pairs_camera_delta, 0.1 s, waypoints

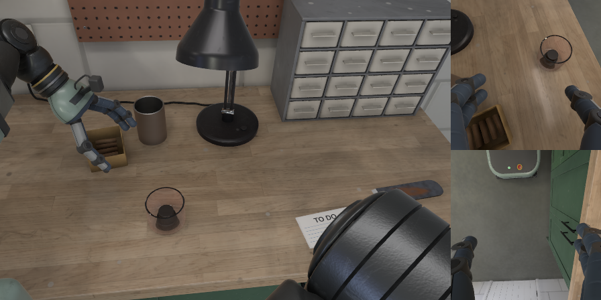R 64 229 322, -4 71 70, -12 -70 70, 126, tips 0 -75 146, 12 74 147, -12 74 147. L -219 -16 710, 55 65 52, -16 69 -70, 105, tips 0 62 147, 12 -60 147, -12 -60 147. Camera 1547, 4 -71 -70

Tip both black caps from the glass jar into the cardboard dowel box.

R: position x=+0 y=+0 z=+0 | L: position x=+21 y=+56 z=-1 rotation rx=-3.8 ry=+16.8 rz=-7.4 grip=+3 thumb thumb_x=+0 thumb_y=+2 thumb_z=+0 index index_x=+0 index_y=-2 index_z=+0 middle middle_x=+0 middle_y=-2 middle_z=+0
